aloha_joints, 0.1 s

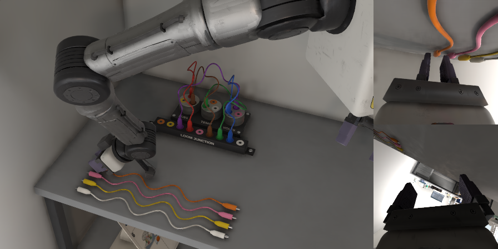R joints -31 5 -15 124 41 -103 33, 126 -67 983, -36 61 -71, -31 -79 -52, 94. L joints 45 55 -115 83 0 -61 -33, 380 510 869, 47 56 -68, -77 63 -1, 24. Torso joints 681. Base. Camera -582 568 1827, 71 -22 -66, -29 -96 0
[0.781, 0.953, -2.005, 1.451, -0.006, -1.071, -0.568, 0.25, -0.545, 0.083, -0.254, 2.160, 0.710, -1.792, 0.568, 1.00, 0.681, 0.000, 0.000, 0.000]

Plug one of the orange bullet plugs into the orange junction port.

[0.771, 0.940, -2.004, 1.427, -0.010, -1.060, -0.561, 0.25, -0.545, 0.083, -0.254, 2.160, 0.710, -1.792, 0.568, 1.00, 0.681, 0.000, 0.000, 0.000]
